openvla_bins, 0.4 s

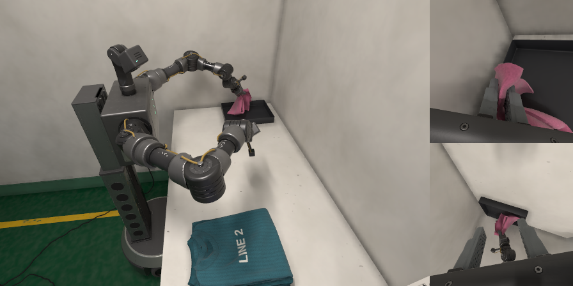R 157 -39 1029, 25 1 97, -83 52 21, 49. L 210 -371 1608, 56 10 83, 28 91 -30, 11. Base. Camera 875, -3 -79 -61

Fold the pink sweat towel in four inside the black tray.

128 128 128 128 128 128 115 129 130 130 128 128 128 13 128 128 128
